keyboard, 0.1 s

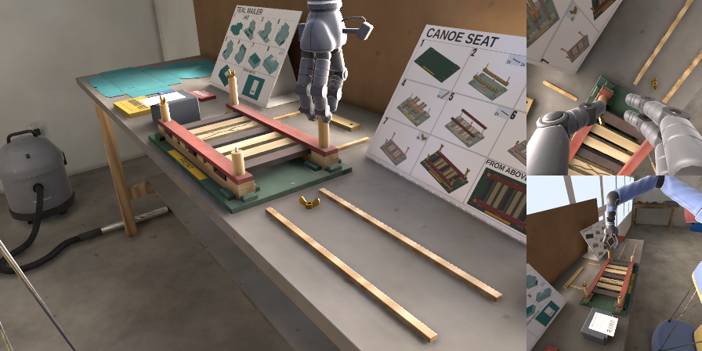R 99 272 851, -1 100 0, -53 0 -85, 31, tips 0 -26 176, 15 28 178, -15 28 178. Base. Camera 1244, -3 43 90, 100 8 0

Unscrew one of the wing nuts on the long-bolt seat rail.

> a5 r1 w8 e4 z5 thumb 0 -2 0
